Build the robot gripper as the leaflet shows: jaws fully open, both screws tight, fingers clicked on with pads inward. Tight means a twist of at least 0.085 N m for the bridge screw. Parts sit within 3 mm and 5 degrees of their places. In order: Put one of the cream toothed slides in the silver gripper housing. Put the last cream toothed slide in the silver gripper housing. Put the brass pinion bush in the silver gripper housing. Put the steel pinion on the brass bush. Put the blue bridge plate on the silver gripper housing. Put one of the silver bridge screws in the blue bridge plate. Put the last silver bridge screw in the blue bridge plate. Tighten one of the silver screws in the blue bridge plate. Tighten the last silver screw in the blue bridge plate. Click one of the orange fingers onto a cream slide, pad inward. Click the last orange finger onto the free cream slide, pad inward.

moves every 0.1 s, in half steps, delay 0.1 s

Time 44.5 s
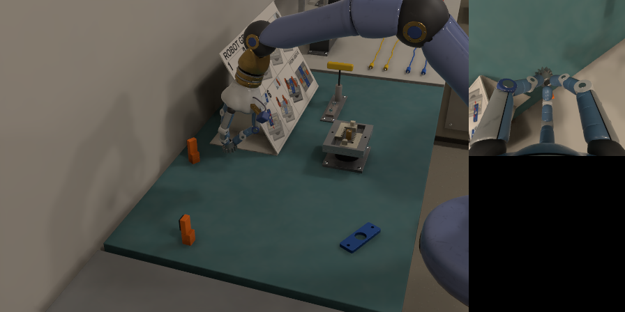C533 R498671537470595500405470497012t500485645i511508645m489508646e585588499

R622500545499468496500
R622500547499468496500
R622500547499468498500
R620500546499470498500
R623500546499470498500
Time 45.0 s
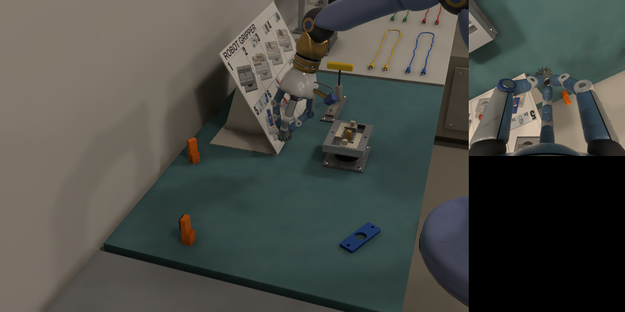C533 R531671549472596492410471469012t500485645i511508645m489508646e604578504

R619500544499468498500
R619500544497468499500
R607502540498472501500
R592504535498476501500
R561512524500484500500
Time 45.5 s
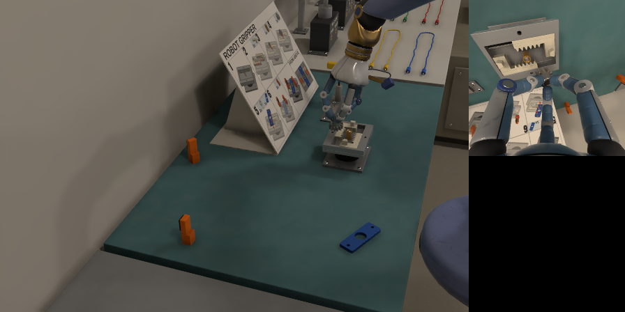C533 R561671560473595484422469446012t500486645i511508645m489508646e615575508

R532518513499490498500
R512514504
hold
hold
hold
R503500501495500508500
